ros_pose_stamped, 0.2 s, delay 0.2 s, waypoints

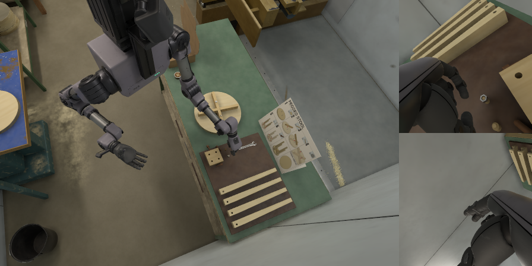R 310 -285 1374, 53 17 83, 81 18 -56, 96, tips 15 -12 123, 26 105 124, 5 106 125, -16 106 122, -40 102 103. L 524 259 934, -3 0 -100, -96 27 3, 10, tips 15 -29 108, 22 -64 110, 5 -43 74, -11 -40 66, -27 -37 59. Base. Camera 717 -311 2409, -26 31 -92, 67 74 5
right_pose: {position: {x: 0.3099, y: -0.2847, z: 1.3744}, orientation: {x: -0.243, y: 0.165, z: -0.592, w: 0.751}}
right_gripper: {position: 0.0960}
right_thumb: {thumb_x: 0.0151, thumb_y: -0.0121, thumb_z: 0.1231}
right_index: {index_x: 0.0259, index_y: 0.1054, index_z: 0.1244}
right_middle: {middle_x: 0.0050, middle_y: 0.1063, middle_z: 0.1253}
right_ring: {ring_x: -0.0161, ring_y: 0.1062, ring_z: 0.1217}
right_little: {little_x: -0.0397, little_y: 0.1021, little_z: 0.1032}
left_pose: {position: {x: 0.5238, y: 0.2585, z: 0.9336}, orientation: {x: 0.606, y: -0.796, z: -0.010, w: 0.009}}
left_gripper: {position: 0.0095}
left_thumb: {thumb_x: 0.0149, thumb_y: -0.0289, thumb_z: 0.1080}
left_index: {index_x: 0.0224, index_y: -0.0639, index_z: 0.1096}
left_middle: {middle_x: 0.0050, middle_y: -0.0430, middle_z: 0.0739}
left_ring: {ring_x: -0.0113, ring_y: -0.0399, ring_z: 0.0657}
left_little: {little_x: -0.0270, little_y: -0.0374, little_z: 0.0593}
base: {forward: 0.0000, left: 0.0000, turn_left: 0.000}

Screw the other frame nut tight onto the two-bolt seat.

right_pose: {position: {x: 0.3100, y: -0.2845, z: 1.3750}, orientation: {x: -0.244, y: 0.164, z: -0.592, w: 0.751}}
right_thumb: {thumb_x: 0.0150, thumb_y: -0.0120, thumb_z: 0.1231}
right_ring: {ring_x: -0.0161, ring_y: 0.1062, ring_z: 0.1218}
right_little: {little_x: -0.0397, little_y: 0.1020, little_z: 0.1032}
left_pose: {position: {x: 0.5417, y: 0.2367, z: 0.9076}, orientation: {x: 0.676, y: -0.737, z: 0.002, w: 0.001}}
left_gripper: {position: 0.0090}
left_thumb: {thumb_x: 0.0150, thumb_y: -0.0289, thumb_z: 0.1079}
left_index: {index_x: 0.0223, index_y: -0.0633, index_z: 0.1096}
left_middle: {middle_x: 0.0050, middle_y: -0.0430, middle_z: 0.0740}
left_ring: {ring_x: -0.0115, ring_y: -0.0399, ring_z: 0.0658}
left_little: {little_x: -0.0273, little_y: -0.0374, little_z: 0.0594}
base: {forward: -0.0001, left: -0.0002, turn_left: 0.001}
